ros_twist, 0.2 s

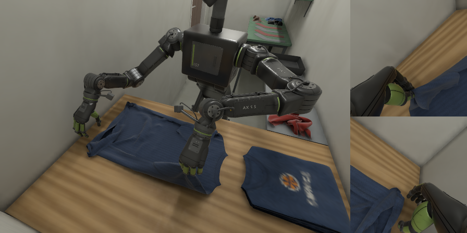R 638 -291 88, -1 0 -100, 100 7 -1, 60, tips 15 10 124, 21 85 126, 4 85 125, -13 84 122, -27 87 109. L 596 190 148, 0 0 -100, -100 -7 0, 0, tips 16 -40 125, 22 -53 127, 6 -49 126, -12 -47 121, -28 -49 109. Base. Camera 877 311 675, -62 -39 -69, -54 84 2

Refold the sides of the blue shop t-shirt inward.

right_twist: {linear: {x: 0.032, y: 0.007, z: -0.048}, angular: {x: 0.00, y: 0.00, z: 0.00}}
right_gripper: {position: 0.051}
right_thumb: {thumb_x: 0.002, thumb_y: 0.026, thumb_z: -0.004}
right_index: {index_x: 0.000, index_y: -0.020, index_z: 0.000}
right_middle: {middle_x: 0.000, middle_y: -0.025, middle_z: 0.000}
right_ring: {ring_x: 0.002, ring_y: -0.027, ring_z: 0.003}
right_little: {little_x: 0.000, little_y: -0.025, little_z: 0.000}
left_twist: {linear: {x: 0.000, y: 0.000, z: 0.000}, angular: {x: 0.00, y: 0.00, z: 0.00}}
left_gripper: {position: 0.000}
left_thumb: {thumb_x: 0.000, thumb_y: 0.000, thumb_z: 0.000}
left_index: {index_x: 0.000, index_y: 0.000, index_z: 0.000}
left_middle: {middle_x: 0.000, middle_y: 0.000, middle_z: 0.000}
left_ring: {ring_x: 0.000, ring_y: 0.000, ring_z: 0.000}
left_little: {little_x: 0.000, little_y: 0.000, little_z: 0.000}
cmd_vel: {linear: {x: 0.000, y: 0.000}, angular: {z: 0.00}}
